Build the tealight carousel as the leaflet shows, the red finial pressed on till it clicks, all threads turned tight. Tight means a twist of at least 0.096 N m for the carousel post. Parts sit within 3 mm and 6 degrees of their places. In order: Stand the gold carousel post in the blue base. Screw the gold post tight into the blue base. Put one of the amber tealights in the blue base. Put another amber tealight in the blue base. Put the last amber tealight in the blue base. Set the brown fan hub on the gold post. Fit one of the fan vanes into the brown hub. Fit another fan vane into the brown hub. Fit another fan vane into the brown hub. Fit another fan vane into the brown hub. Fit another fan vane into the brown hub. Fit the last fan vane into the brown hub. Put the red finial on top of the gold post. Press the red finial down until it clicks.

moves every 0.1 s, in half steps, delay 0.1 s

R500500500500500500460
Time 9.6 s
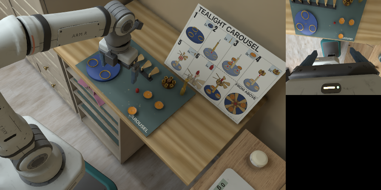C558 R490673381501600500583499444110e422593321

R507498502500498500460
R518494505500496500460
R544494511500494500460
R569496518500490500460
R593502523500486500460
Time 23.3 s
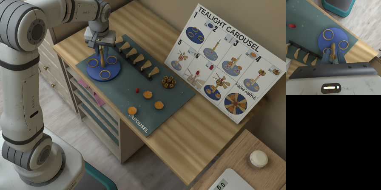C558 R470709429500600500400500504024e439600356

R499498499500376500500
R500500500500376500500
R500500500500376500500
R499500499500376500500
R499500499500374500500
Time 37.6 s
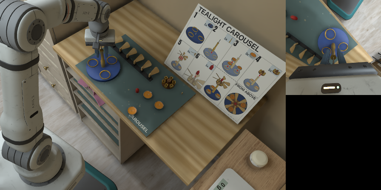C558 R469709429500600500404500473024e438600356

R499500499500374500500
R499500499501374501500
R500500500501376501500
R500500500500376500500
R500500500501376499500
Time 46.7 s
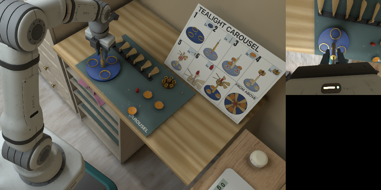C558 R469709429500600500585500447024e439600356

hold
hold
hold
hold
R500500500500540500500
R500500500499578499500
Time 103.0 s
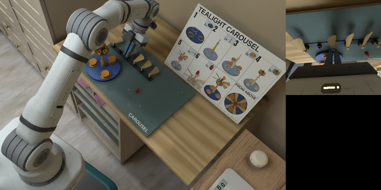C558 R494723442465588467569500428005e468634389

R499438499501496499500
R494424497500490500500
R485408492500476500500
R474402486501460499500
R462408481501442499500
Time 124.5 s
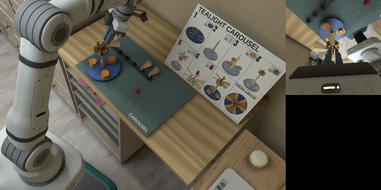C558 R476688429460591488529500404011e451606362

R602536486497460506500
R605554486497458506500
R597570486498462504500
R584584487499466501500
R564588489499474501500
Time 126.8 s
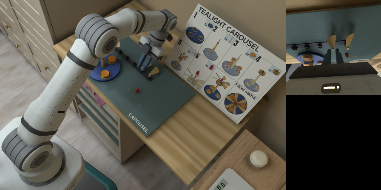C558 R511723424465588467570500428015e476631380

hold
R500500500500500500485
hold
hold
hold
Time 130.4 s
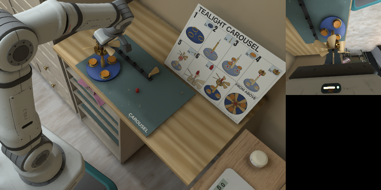C558 R472688426471591531429501430005e438596340

R500510500
R500512500
R500510500
R500510500
R500510500
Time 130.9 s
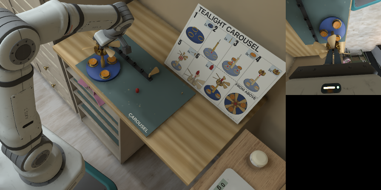C558 R472690426470591530428500431005e439596341

R500510500
R500508500
hold
hold
hold
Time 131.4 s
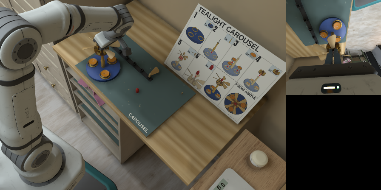C558 R472693426471591530428500431005e439596342

R500500500500500500510
R500500500500500500506
hold
hold
hold
hold
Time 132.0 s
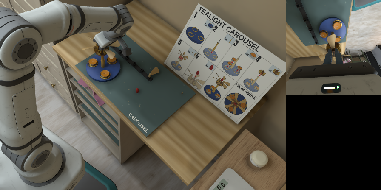C558 R472693426470591530428500431011e439596342

R499492499
R500478500
R506466497500492500500
R519462496500480500500
R537472493501462501500
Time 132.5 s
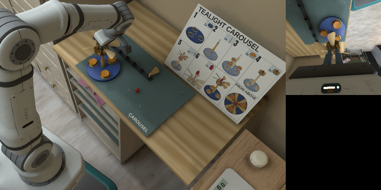C558 R473688425469591529431500428011e439596342

R558492489501442501500
R574514485503428503500
R578530484501424504500
R578538481500424503500
R577544482501424501500
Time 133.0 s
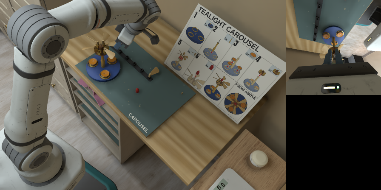C558 R488688423457590512474500404011e453602352

R577550482501426501500
R577556482500426503500
R576560481499428501500
R573566484499432501500
R564566486499444501500
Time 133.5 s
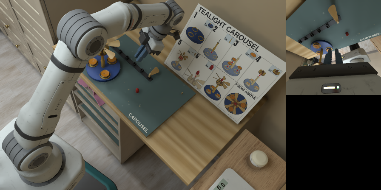C558 R508702418457588481539500408011e471617367

R548564490500456500500
R531552492500470500500
R516536496500484500500
R507522499
R501510499
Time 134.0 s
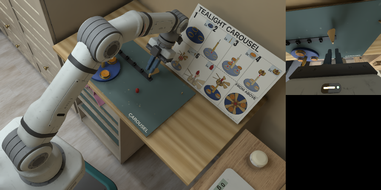C558 R519717416465588467569500428011e479629375

hold
hold
hold
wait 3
R499512501500498500504
R499524501
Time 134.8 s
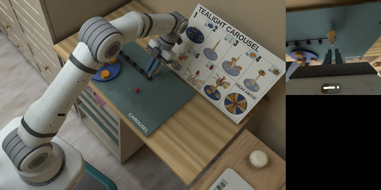C558 R519718416465588467569500428011e479629375

R499528501
R500522500501500499500
R499514499
hold
hold
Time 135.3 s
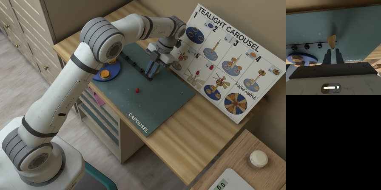C558 R519723416466588467570500428015e480631376

hold
hold
hold
R500500500500500500485
hold
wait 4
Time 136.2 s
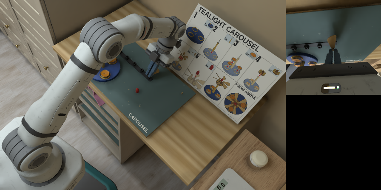C558 R519723416466588467570500428005e480631376

hold
hold
R501480501
R499462501500502500500
R489444502500512500500
R479438504500526500500
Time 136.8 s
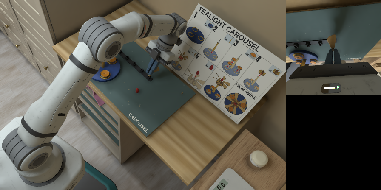C558 R519718416465588467569500427005e479629375

R463432507501548499500
R450430508501564499500
R442432511500574500500
R440438512500580500500
R442444514500582500500
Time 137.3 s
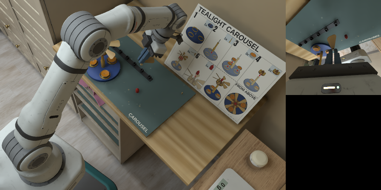C558 R506700419455589492517500401005e469614363

R442448514500582500500
R442452514499584499500
R443454512499584499500
R444456511499584499500
R447460511499584499500
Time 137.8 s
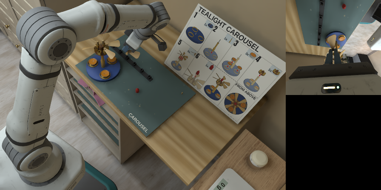C558 R491687422463590525445500417005e450600347

R447466511499586499500
R446468510499588499500
R446474507497588500500
R447482506497588500500
R452496504499582501500
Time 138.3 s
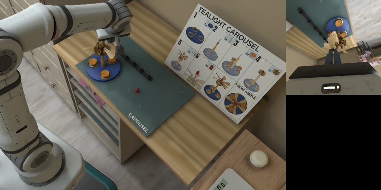C558 R477680424492590542402500481005e429593330

R456508503499574501500
R466524502499560501500
R477536502499542501500
R487538501499524501500
R494530500
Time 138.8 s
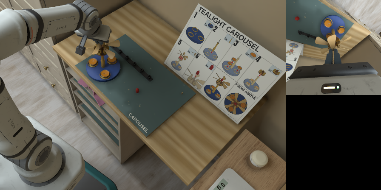C558 R469685425511591541403500525005e425593325

R499516499
hold
hold
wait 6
R500502500
R500506503500498500500
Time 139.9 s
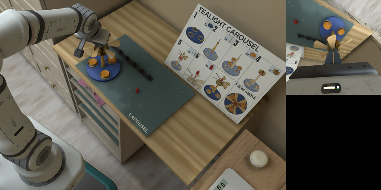C558 R469688425511591540404500527005e425593326

R500510503
R500512503501498499500
R500512500
R500510500
R500510500500502500500
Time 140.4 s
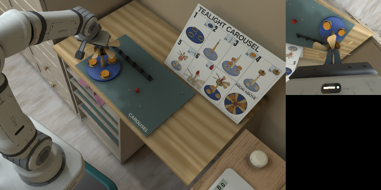C558 R469691425511590541403500526005e426593328

R500510500
R497510500500504500500
hold
hold
hold
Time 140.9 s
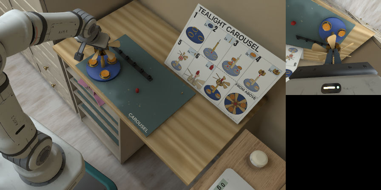C558 R468693425512591541404500528005e426593328

R501500501500500500510
R501500501500500500506
hold
hold
hold
hold
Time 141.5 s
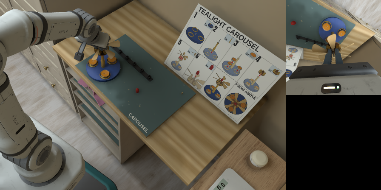C558 R468693425512591541404500528011e426593329

hold
R499490499
R500476497
R504464496499492501500
R512462492496480501500
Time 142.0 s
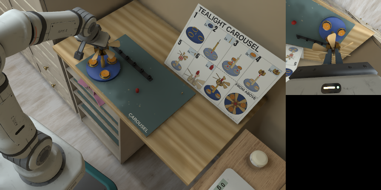C558 R468690425512591541404500528011e426593327

R524470485491462503500
R536484474487444501500
R545498469484432501500
R548510466484426498500
R549518465485424495500
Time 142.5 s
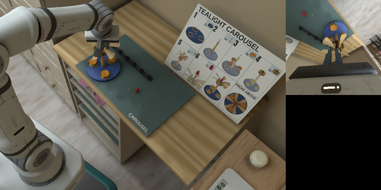C558 R476685420497594534400500490011e429593329

R551524463485424492500
R551530463485426490500
R551534463486428488500
R552538465488428487500
R555544465490430487500
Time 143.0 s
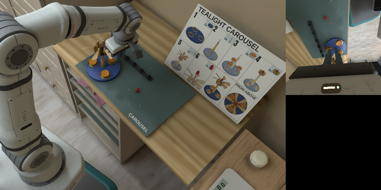C558 R489691411487598514428500431011e439596339

R553550466492432486500
R552554468493432484500
R548560472495436486500
R543568476498444486500
R535568481499458490500
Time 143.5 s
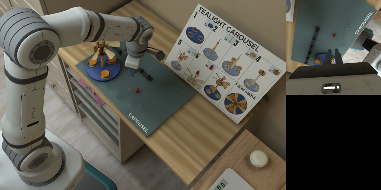C558 R504707402495600501487500401011e450600347

R520562486499472493500
R511548495500484494500
R506534497
R501516499
R500506500500500500500
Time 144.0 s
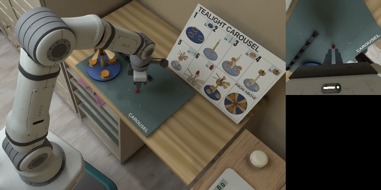C558 R508719400500600500506500400011e455602350

hold
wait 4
R501500499500500500519
hold
hold
hold
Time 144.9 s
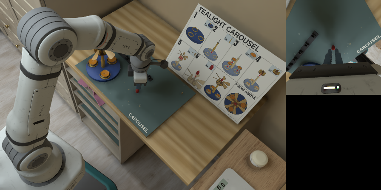C558 R508720399500600500506500400012e455602350

hold
hold
R499502501
R497510500
R497522500
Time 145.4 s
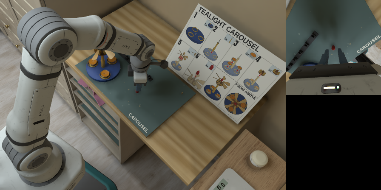C558 R508720400500600500506500400030e455602350

R499534499
R500538500
R500530500
R500518500
R500508500
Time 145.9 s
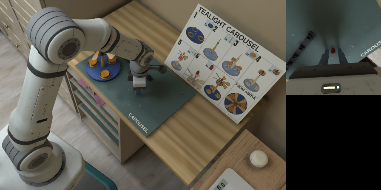C558 R508728399500600500506500400030e458605353

hold
R500500500
hold
R500500500500500500470
hold
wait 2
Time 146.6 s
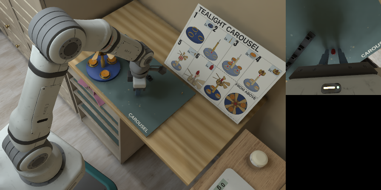C558 R508729400500600500506500400026e459605354

hold
hold
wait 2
R500490500
R500478500
R499462501
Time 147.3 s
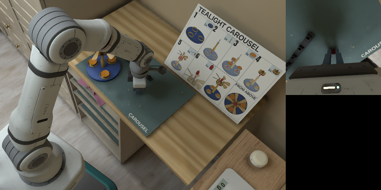C558 R508729400500600500506500400014e459605354

R496448501
R488424508
R478406515
R465396527
R454398535
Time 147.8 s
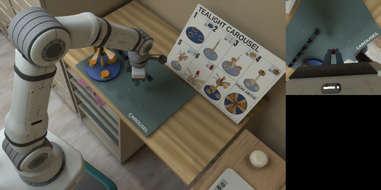C558 R505712401500600500506500400014e450600348

R442404544
R433414552
R426426559
R419438563
R416454563
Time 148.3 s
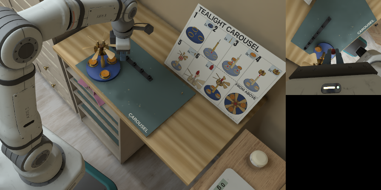C558 R490688413501600500505500400014e439596343

R419472563
R432500553
R449520540
R473526520
R490522510
